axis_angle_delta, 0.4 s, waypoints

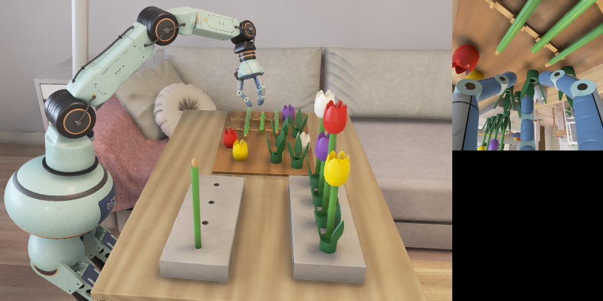R 515 319 133, 22 -38 -90, 97 17 17, 34, tips 0 -25 147, 22 13 147, -22 12 147. Base. Camera 533 -1145 665, -8 89 -45, 100 8 -1

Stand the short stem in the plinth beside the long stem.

position: 2.1 7.0 -3.9; rotation: 0.43 -0.32 -0.84 11.2; gripper: 3.3; thumb: 0.0 -0.1 0.0; index: 0.0 0.0 0.0; middle: 0.0 0.0 0.0
base: 0.0 0.0 0.0
